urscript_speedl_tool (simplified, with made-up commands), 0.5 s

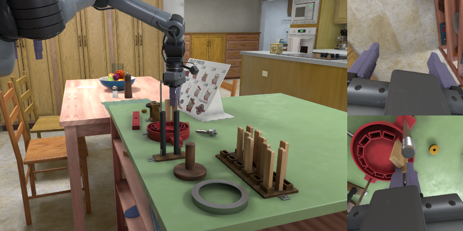R 5 263 1139, 0 100 -1, 45 0 89, 8. L -545 82 1132, 0 100 0, 98 0 -20, 94. Base. Camera 380, 0 27 96, 100 0 0

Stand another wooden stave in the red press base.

right: speedl(in_tool([0.000, 0.001, -0.002, 0.00, 0.00, 0.00]), a=5)
right: rq_move(205)
left: speedl(in_tool([0.000, 0.000, 0.000, 0.00, 0.00, 0.00]), a=5)
left: rq_move(0)
set_base([0.000, 0.000, 0.000])
